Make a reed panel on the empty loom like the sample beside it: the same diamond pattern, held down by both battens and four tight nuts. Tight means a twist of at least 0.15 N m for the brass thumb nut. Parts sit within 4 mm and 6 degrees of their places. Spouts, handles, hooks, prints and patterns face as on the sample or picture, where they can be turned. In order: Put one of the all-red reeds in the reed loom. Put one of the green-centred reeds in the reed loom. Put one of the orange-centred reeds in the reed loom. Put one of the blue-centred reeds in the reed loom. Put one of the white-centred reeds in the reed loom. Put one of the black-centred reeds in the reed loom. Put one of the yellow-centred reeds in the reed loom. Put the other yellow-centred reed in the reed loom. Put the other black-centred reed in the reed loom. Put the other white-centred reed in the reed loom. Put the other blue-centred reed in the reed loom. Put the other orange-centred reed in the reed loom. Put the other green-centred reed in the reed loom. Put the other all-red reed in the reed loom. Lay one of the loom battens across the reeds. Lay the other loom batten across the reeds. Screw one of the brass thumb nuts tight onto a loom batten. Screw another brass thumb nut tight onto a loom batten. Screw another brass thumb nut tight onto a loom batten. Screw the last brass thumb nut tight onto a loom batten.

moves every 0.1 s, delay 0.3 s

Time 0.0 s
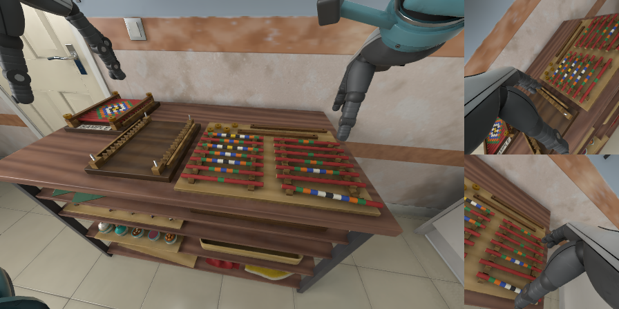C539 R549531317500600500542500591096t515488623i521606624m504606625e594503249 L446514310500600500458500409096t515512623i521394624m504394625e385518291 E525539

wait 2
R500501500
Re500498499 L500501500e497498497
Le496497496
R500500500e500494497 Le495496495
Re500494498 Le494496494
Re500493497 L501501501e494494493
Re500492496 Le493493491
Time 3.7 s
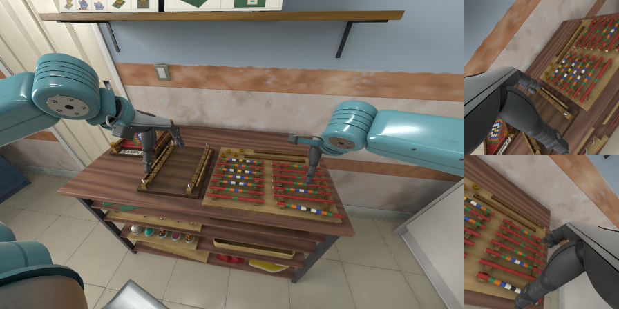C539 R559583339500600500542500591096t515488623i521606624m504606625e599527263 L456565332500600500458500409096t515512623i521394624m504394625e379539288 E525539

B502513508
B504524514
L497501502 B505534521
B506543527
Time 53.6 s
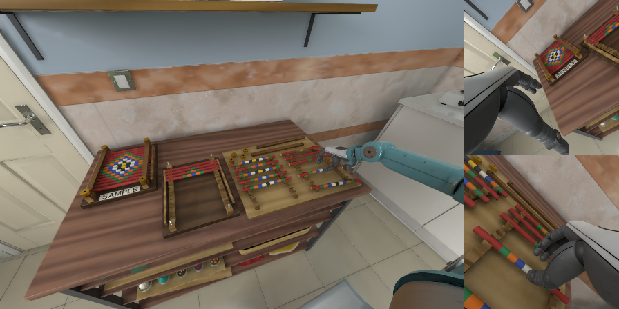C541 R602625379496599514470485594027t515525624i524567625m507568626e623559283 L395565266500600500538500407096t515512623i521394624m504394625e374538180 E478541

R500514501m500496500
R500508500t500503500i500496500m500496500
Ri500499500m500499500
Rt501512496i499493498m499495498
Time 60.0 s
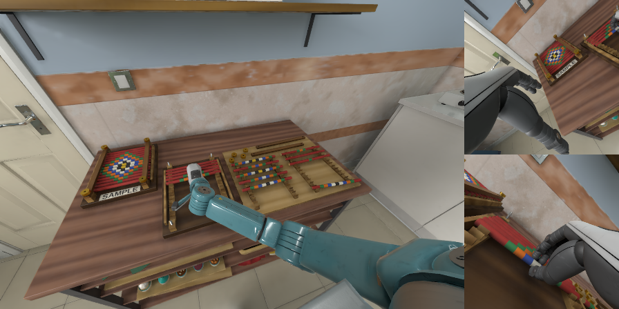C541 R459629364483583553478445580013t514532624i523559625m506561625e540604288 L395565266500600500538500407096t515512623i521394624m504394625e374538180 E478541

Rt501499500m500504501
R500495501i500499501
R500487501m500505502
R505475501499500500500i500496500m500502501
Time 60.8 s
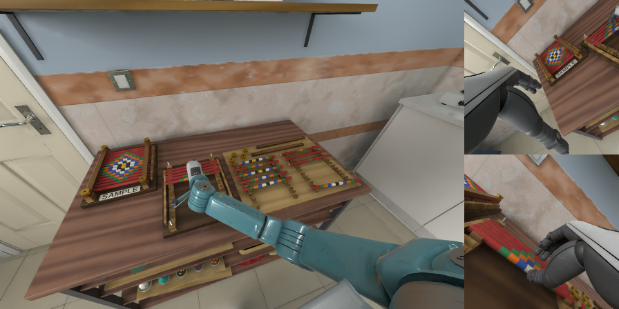C541 R461621364483584552478446581027t515526624i524568626m506569626e542603290 L395565266500600500538500407096t515512623i521394624m504394625e374538180 E478541

R554498499494501498500e545500501
R555500499494502498500e545499498
R555500499494502498500e545496497
R554500499494501498500e546493496
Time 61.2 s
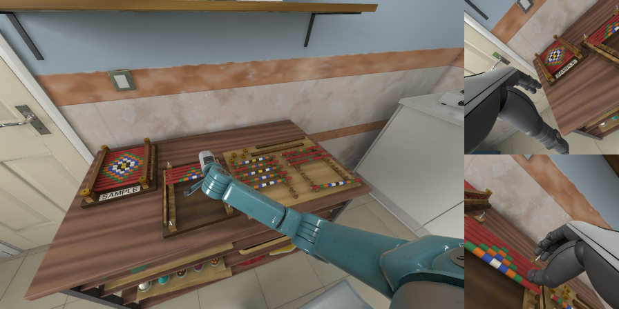C541 R479614364486588545478453585026t515526624i524568625m506568625e559603293 L395565266500600500538500407096t515512623i521394624m504394625e374538180 E478541

R554500499495501498500e546490495
R554501498495501498500
R554501498495501498500
R554500499495501498500
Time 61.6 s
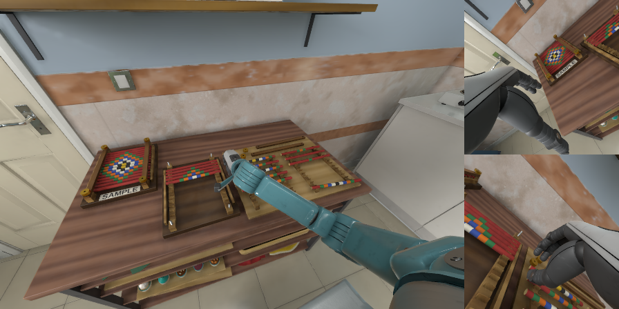C541 R502614363489592538478461589026t515526624i524568625m506568625e578600291 L395565266500600500538500407096t515512623i521394624m504394625e374538180 E478541

R555500499495501498500
R555500499495502498500
R555500499495502498500e544466487
R554500499495501499500e543460486
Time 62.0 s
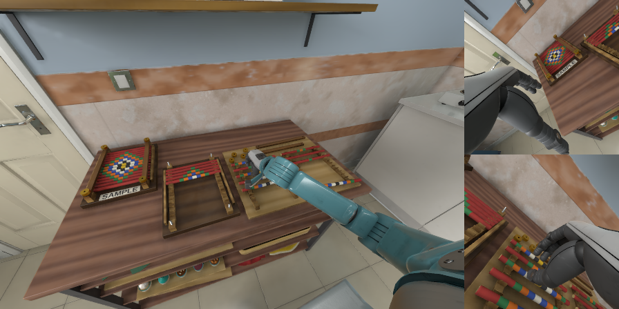C541 R525614362492595532478467592026t515526624i524568625m506568625e598592287 L395564266500600500538500407096t515512623i521394624m504394625e374538180 E478541

R555500499496501499500e541456484
R555501498496501498500
R554501498496501498500e529455483
R554500499496501499500e521467479
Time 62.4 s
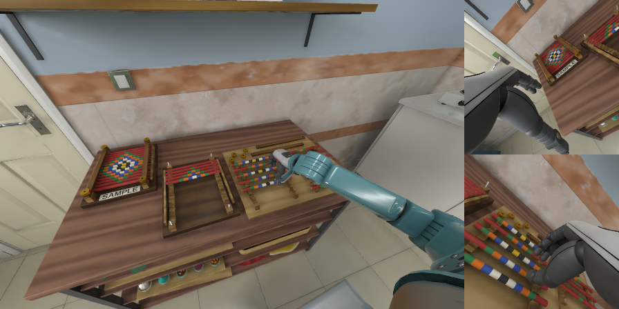C541 R548614362494597525479474594026t515526624i524568625m506568625e616576281 L395565266500600500538500407096t515512623i521394624m504394625e374538180 E478541

R554500499496501499500e515482475
R555500498497501499500e511491473
R556500498497501498500e508496474
R556501498497501498500e506496478
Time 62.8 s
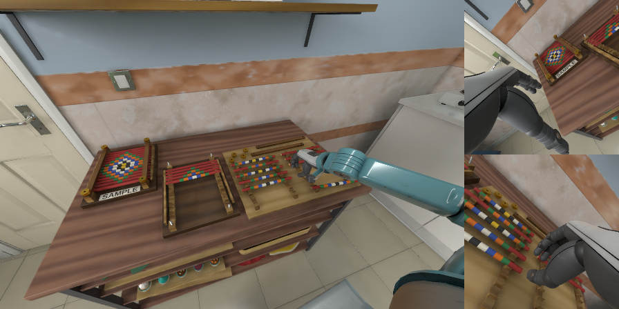C541 R570614361496598520480480596026t515526624i524568625m506568625e626562272 L395565266500600500538500407096t515512623i521394624m504394625e374538180 E478541

R555501499497501499500
R552506499
R548514498498500499500
R535520498
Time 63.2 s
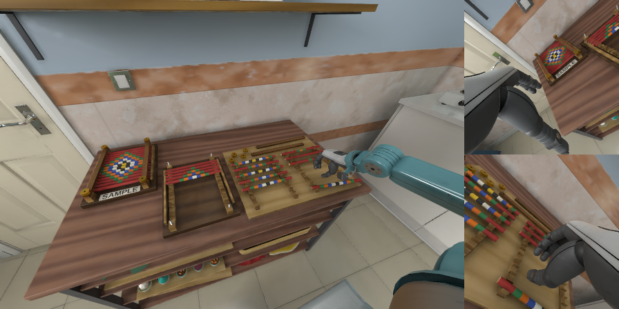C541 R593614360497599516480484597026t515526624i524568625m506568625e629560263 L395564266500600500538500407096t515512623i521394624m504394625e374538180 E478541

R518521499
R505516500
hold
R500502500
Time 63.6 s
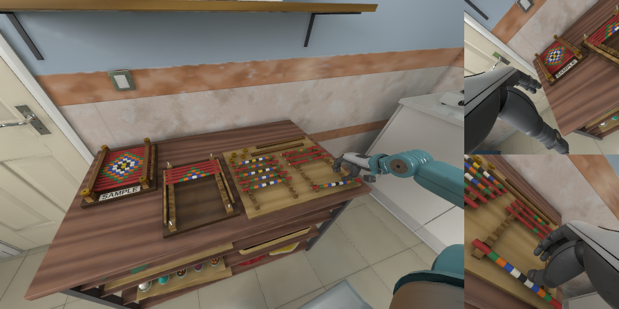C541 R610620360498599513480487597026t515526624i524568625m506568625e629560261 L395564266500600500538500407096t515512623i521394624m504394625e374538180 E478541

hold
hold
R499510499t500503500i500497500m500496500
R499520499500501501500t500505500i500495500m500495500
R499522499i500495500m500495500
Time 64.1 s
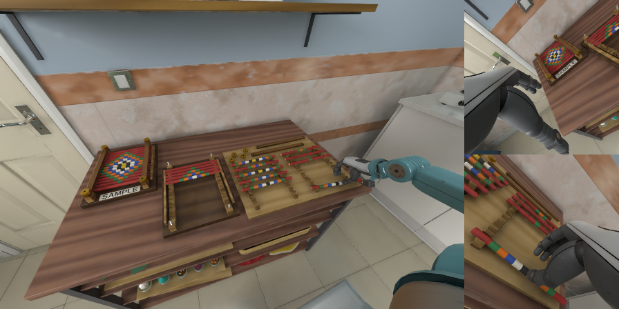C541 R611623360498599513480487597026t515526624i524568625m506568625e629560262 L395564266500600500538500407096t515512623i521394624m504394625e374538180 E478541

R500517500t500504500i500495500m500495500
R500510500t500504500i500495500m500495500
Rt500504500i500495500m500495500
Rt500502499i500498499m500498499
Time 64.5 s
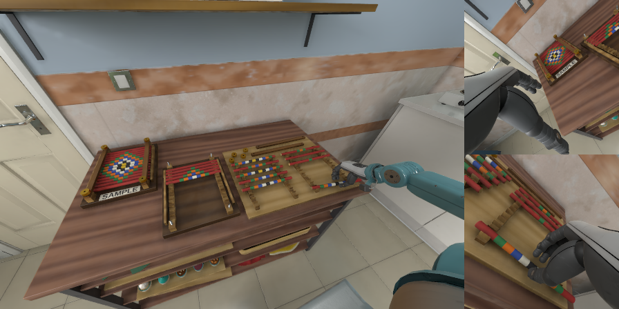C541 R611631359498599513481487597017t515531624i524563625m506563625e628562263 L395564266500600500538500407096t515512623i521394624m504394625e374538180 E478541

R500499500t501513495i499494497m500494496
R500498499t502524490i498489495m499489494
R500494500t503529486i497485494m499485492e501497499
R500487500t504532484i497483493m499483492e502495497
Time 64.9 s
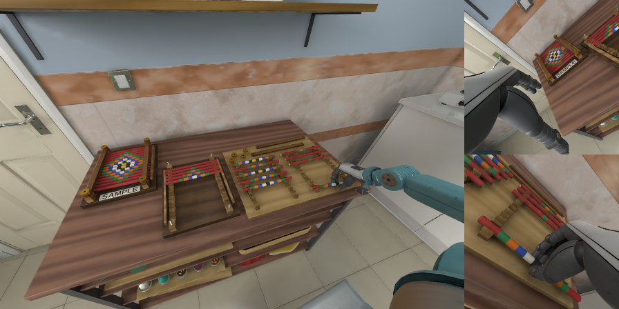C541 R611632360498599513481487597010t516534624i524560625m507560625e628562264 L395564266500600500538500407096t515512623i521394624m504394625e374538180 E478541

R499479500t504533483i496482492m499483491e502496494
R494468500501499500500i496482492m497482491e502498490
R486460500502499500500t504531484i497483493m496483491e502498489
R471467499504499501500t504529487i499484494m498485493e500502494
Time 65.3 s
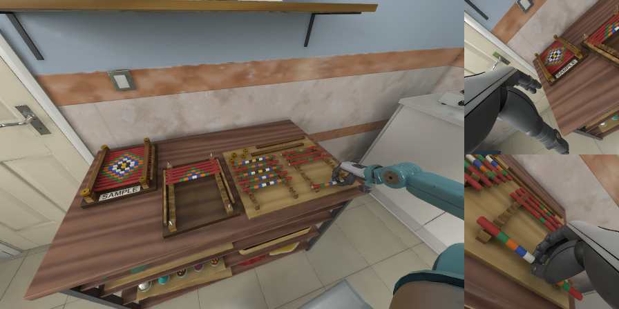C541 R611627360498599513481486597007t515537623i524558625m509559625e629561262 L395565266500600500538500407096t515512623i521394624m504394625e374538180 E478541

R457480500504499501500t504528487i499484494m503487494e498506501
R448492501505499501500t502526489i497487495m499488494e497508506
R445498501505499501500t502522491i497489496m500490495e495510512
R444500500505498501500t501518493i497491497m499491496e493513514
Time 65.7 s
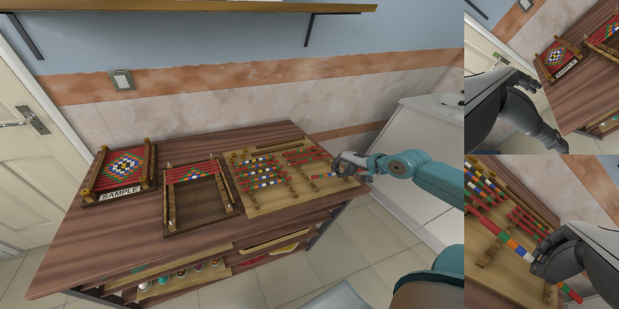C541 R600614360497598518480482596007t516536623i525558625m506558625e629562260 L395565266500600500538500407096t515512623i521394624m504394625e374538180 E478541

R445500500504498501500t501516494i498492497m500492496
R445500500504498502500t501514495m499493497
R446501500505499502500
R446501500505499502500t501517494i499491497m499492496
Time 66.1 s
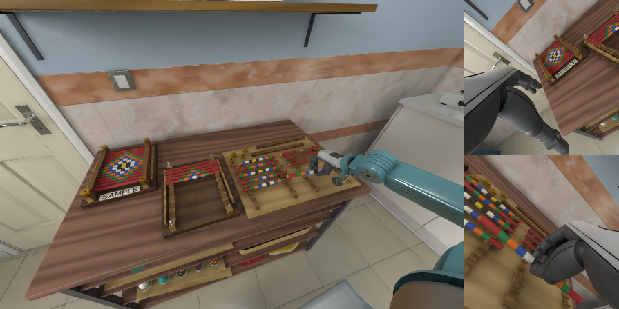C541 R576614360495597524478475594008t516536623i523559625m506558625e626567266 L395565266500600500538500407096t515512623i521394624m504394625e374538180 E478541

R445501500505498501500t501519492i499490496m500491495
R445501500504498501500t502522491i498489496m500490495
R444500500504498502500
R444500500505498502500t502524490i498488495m499488494
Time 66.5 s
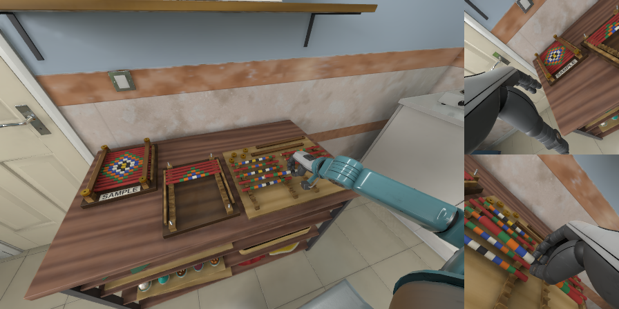C541 R554614360493595531477468592008t516535624i524558625m506558625e618578274 L395565266500600500538500407096t515512623i521394624m504394625e374538180 E478541

R445500500505498501500i498487495
R445501500505498501500
R445500500505498502500
R445501500504499502500
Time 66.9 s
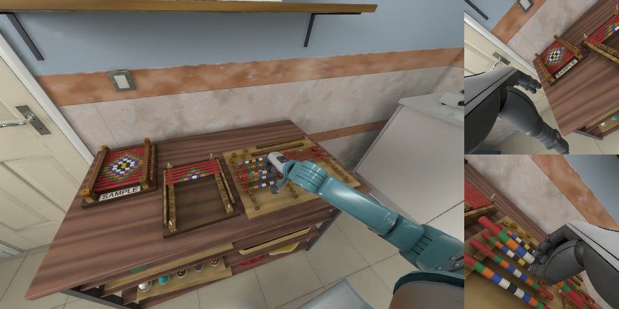C541 R530614360491593537476462589007t516536623i524558625m506558625e601594280 L395565266500600500538500407096t515512623i521394624m504394625e374538180 E478541

R445500500504499502500t502523491i498489496m499489495e454517510
R445501500505498501500
R446501500505498501500t502522491
R446500500505498502500t501520492m500490495
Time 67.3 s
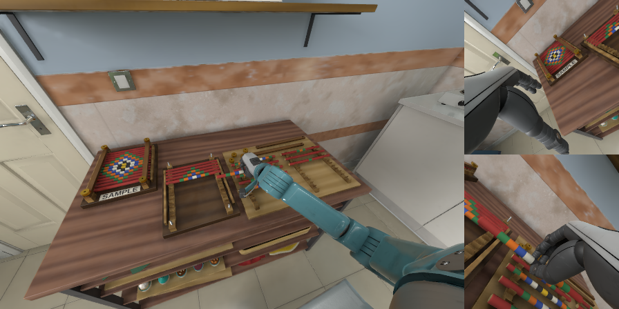C541 R507614360488590542475456586007t515535624i524558625m506558625e580604284 L395565266500600500538500407096t515512623i521394624m504394625e374538180 E478541

R445500500505499502500i498489496m500490496
R445501500504499502500t501519493i498490496e456499506
R446502500504498502500e463493513
R451509501504498501500t501518494m499491496e467492510
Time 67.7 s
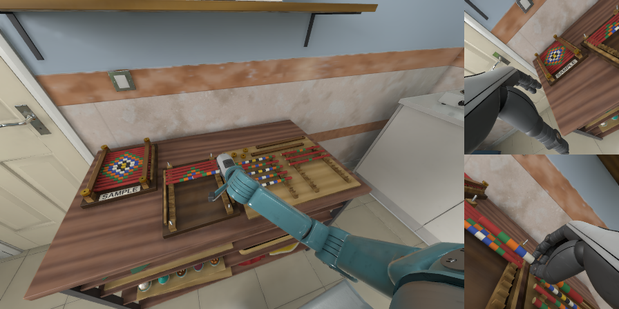C541 R484614360485586548474449582007t515536624i524558625m506558625e561607286 L395564266500600500538500407096t515512623i521394624m504394625e374538180 E478541

R458518500503499501500t501517494i499491497e469495502
R473522500i499492497
R489521500t501516494m500492496
R499513500
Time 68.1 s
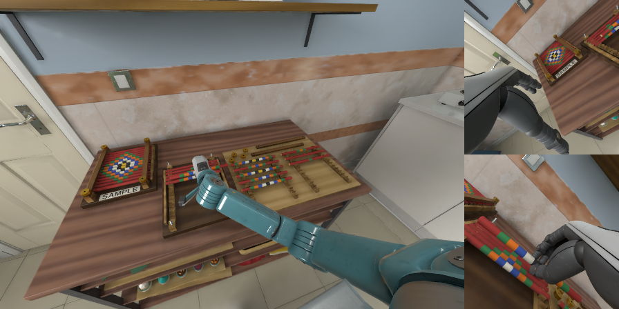C541 R463618361483583553473445579008t515535624i524558625m506558625e545604289 L395565266500600500538500407096t515512623i521394624m504394625e374538180 E478541

Rt501515495
Rt501516494
hold
Rt501518493
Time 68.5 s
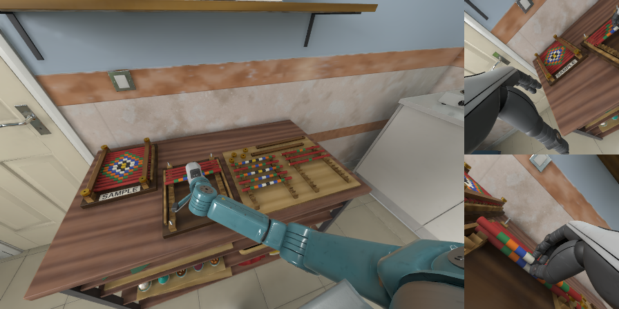C541 R461623361483583553474444579008t515535624i524558625m507558625e543605287 L395565266500600500538500407096t515512623i521394624m504394625e374538180 E478541

R500503500m499491496
R500508500500501501500t502519493i498491497
R499511499500501502500
R500511500
R500508500
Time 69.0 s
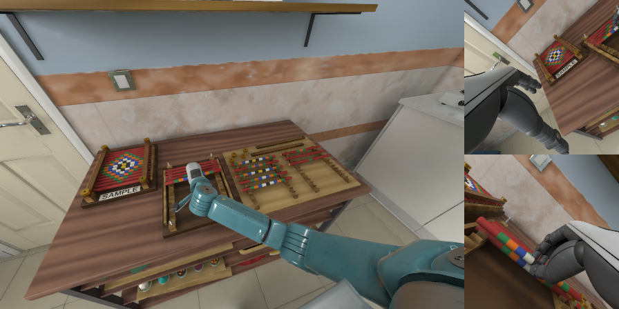C541 R461624361483583553474444579008t515535624i524558625m506558625e543605287 L395565266500600500538500407096t515512623i521394624m504394625e374538180 E478541

R500504500
hold
hold
Rt501517494
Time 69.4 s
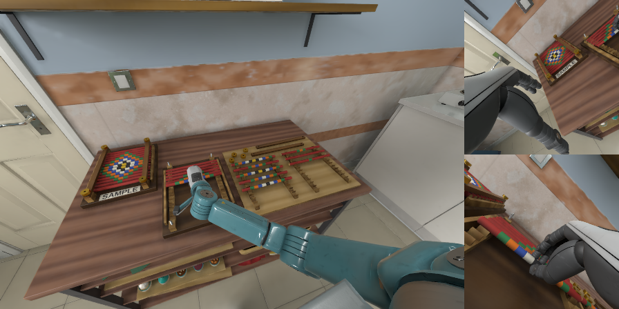C541 R460628360482583553475444579008t515535624i524558625m506558625e543606286 L395565266500600500538500407096t515512623i521394624m504394625e374538180 E478541

Rt501508497i499496498m500496498
Rt500499500i500501500m500501500
hold
Rt500499500i500502500m500502500
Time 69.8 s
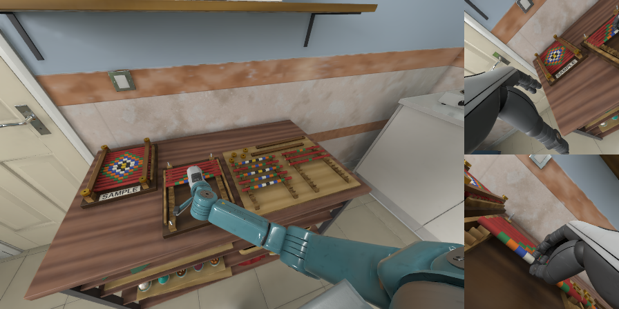C541 R460628360481583553475444579008t515535624i524558625m506558625e543606286 L395565266500600500538500407096t515512623i521394624m504394625e374538180 E478541

Rt500499500i500502500m500502500
Rt500497500i500504500m500504500
R500500501t500490500i500511500m500511500
Rt500489500i500515500m500515500
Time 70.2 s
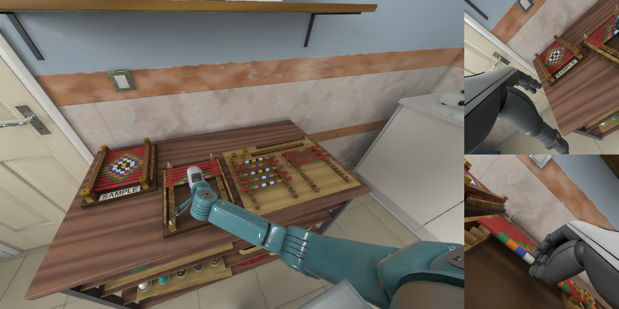C541 R460628360482583553475444579012t515533624i523560625m506560625e543606286 L395565266500600500538500407096t515512623i521394624m504394625e374538180 E478541

Rt500492500i500510500m500515500
Ri500503500m500505500
Rm500498500
hold
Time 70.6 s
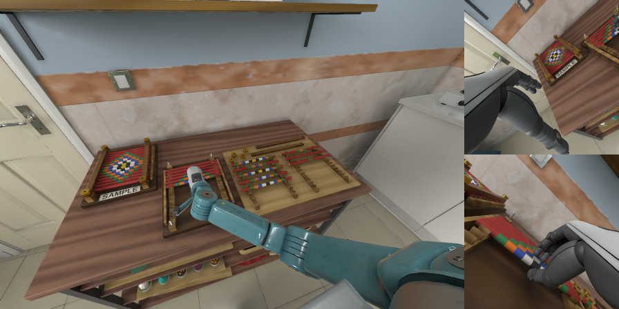C541 R461628360482583553475444579033t515524624i523572625m506572625e543606286 L395565266500600500538500407096t515512623i521394624m504394625e374538180 E478541

R500496500t500498501
R500490500
R500480500
R500470500t500501500
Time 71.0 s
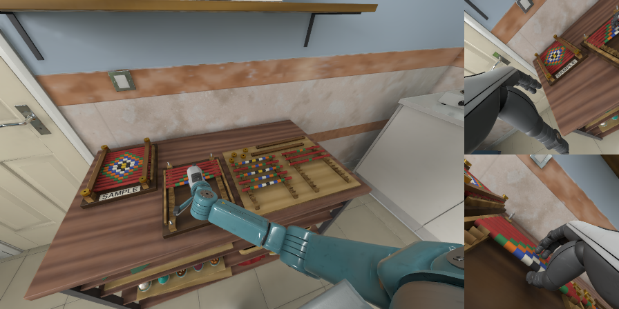C541 R461628360482583553475444579035t515522624i523572625m506573625e543605286 L395565266500600500538500407096t515512623i521394624m504394625e374538180 E478541

R500469500e500495509
R500477500
R500487500
hold
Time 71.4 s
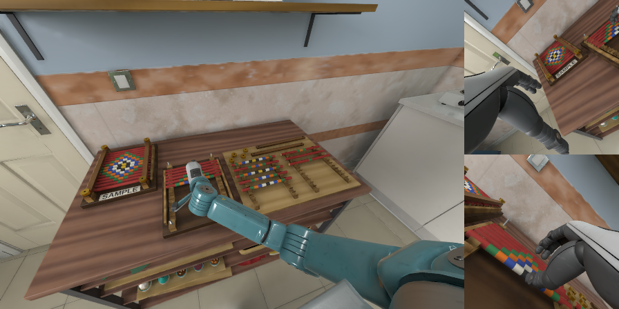C541 R461619360482583553475444579036t515521625i523572625m506572625e543604288 L395565266500600500538500407096t515512623i521394624m504394625e374538180 E478541

hold
hold
hold
R500501500 L500501500
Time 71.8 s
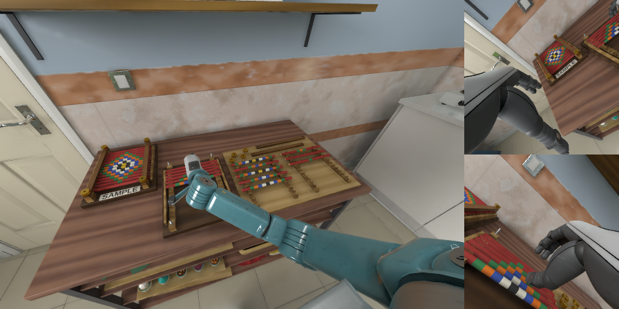C541 R461614360482583553475444579035t515522625i523572625m506572625e543604289 L395565266500600500538500407096t515512623i521394624m504394625e374538180 E478541

Re501493497 Le501494497
R500501500e501487495 L500501500e502489495
Re501483494 Le502485494
Re501483494 Le502485495
Re500481494 Le502484495
Re500481494 Le502483495
